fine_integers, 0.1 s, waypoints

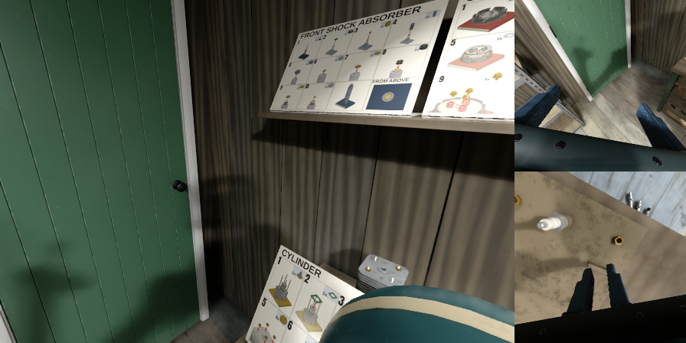R -341 -493 67, 1 0 -100, -55 84 0, 20. L 418 265 499, 68 -51 -53, -73 -55 -41, 110. Base. Head -50 17. Camera 89 -71 693, 62 -73 -29, -76 -64 0
-34080,-49326,6690,-8969,30051,-52,1957,41817,26510,49858,22590,-14596,14960,11000,0,0,0,-8710,2954

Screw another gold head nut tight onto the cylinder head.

-37101,-48209,5190,-9339,30005,-110,1958,41801,26521,49872,22595,-14597,14959,11000,2,4,0,-8800,3026
